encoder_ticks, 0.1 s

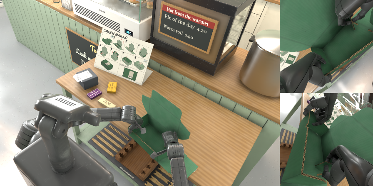R joints 35 31 -43 101 39 -52 -12, 533 -92 840, 35 1 -94, 58 78 23, 0, tips 16 34 107, 20 48 107, 7 46 62, -10 43 56, -22 42 50. L joints 51 23 -58 104 28 -103 46, 461 102 860, -20 23 -95, -97 9 22, 22, tips 15 -29 125, 14 -88 126, 7 -44 68, -10 -41 61, -21 -40 55. Torso joints 297. Base. Camera -140 -371 1896, 58 42 -70, 62 -78 5
2451,2399,1560,3192,2492,1458,1906,0,16,34,107,20,48,107,7,46,62,-10,43,56,-22,42,50,2630,2308,1392,3231,2369,874,2568,22,15,-29,125,14,-88,126,7,-44,68,-10,-41,61,-21,-40,55,297,0,0,2048

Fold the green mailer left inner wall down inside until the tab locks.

2441,2397,1555,3176,2493,1474,1898,0,20,48,96,24,31,93,7,45,63,-10,43,56,-22,42,50,2641,2301,1381,3216,2356,849,2570,22,15,-31,124,12,-93,124,7,-44,68,-10,-41,61,-21,-40,55,297,0,0,2048
